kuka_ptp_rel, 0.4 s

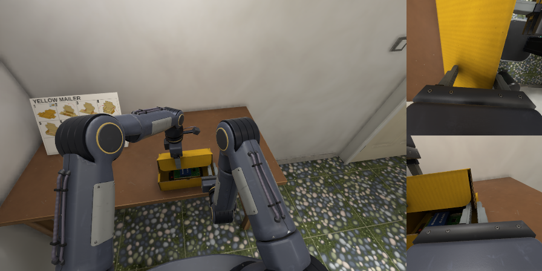R joints -18 72 -10 125 17 -96 -4, 515 -112 101, 99 -1 -14, -2 -100 -3, 12. L joints -22 56 -3 72 -17 63 -60, 549 33 137, -4 0 -100, -100 -1 4, 75. Torso joints 570. Base. Camera 55 -11 766, 70 -10 -71, -13 -99 0

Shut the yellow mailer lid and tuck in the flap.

R: PTP_REL {A1 -0.06, A2 -0.13, A3 0.12, A4 6.21, A5 0.38, A6 -5.82, A7 1.73}
L: PTP_REL {A1 -0.45, A2 -0.59, A3 -0.42, A4 2.00, A5 -0.64, A6 -2.42, A7 0.78}
L: GRIP(77.7)
